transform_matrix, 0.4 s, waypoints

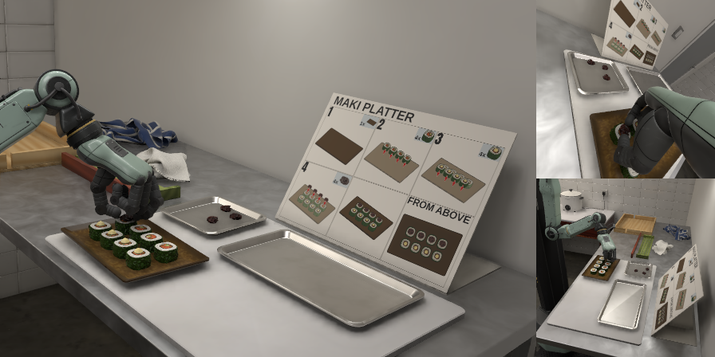R 423 72 44, 0 0 -100, 91 -42 0, 11, tips 22 34 129, 24 75 131, 8 53 78, -14 50 69. Base. Camera 302 -1022 473, 32 90 -29, 95 -32 7
matrix: 0.420 0.907 -0.004 0.423 0.907 -0.420 0.001 0.072 -0.001 -0.004 -1.000 0.044; gripper: 0.011; thumb: 0.022 0.034 0.129; index: 0.024 0.075 0.131; middle: 0.008 0.053 0.078; ring: -0.014 0.050 0.069
base: 0.000 0.000 0.000

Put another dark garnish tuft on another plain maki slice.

matrix: 0.420 0.907 -0.004 0.423 0.907 -0.420 0.001 0.072 -0.001 -0.004 -1.000 0.047; gripper: 0.023; thumb: 0.022 0.025 0.129; index: 0.023 0.086 0.131; middle: 0.008 0.052 0.089; ring: -0.014 0.048 0.078
